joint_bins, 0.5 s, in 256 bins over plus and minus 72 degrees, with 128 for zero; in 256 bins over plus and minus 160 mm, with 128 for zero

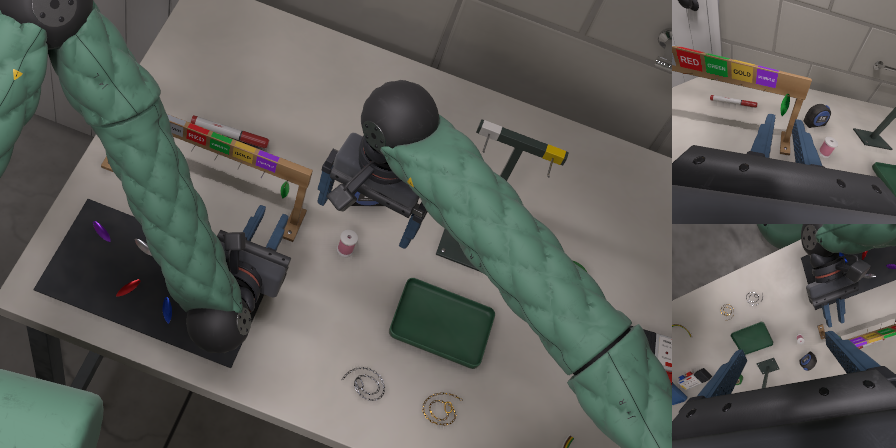R joints 124 48 -96 116 -62 97 -111, 618 -172 308, 0 0 -100, 0 100 0, 110. L joints 128 3 -135 132 -144 97 147, 668 -28 105, 98 13 -16, 13 -99 0, 26. Torso joints 459. Camera -136 -308 1444, 53 12 -84, 45 -88 16

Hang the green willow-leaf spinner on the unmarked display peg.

128 128 128 128 128 128 128 255 129 126 132 133 133 134 130 59 128
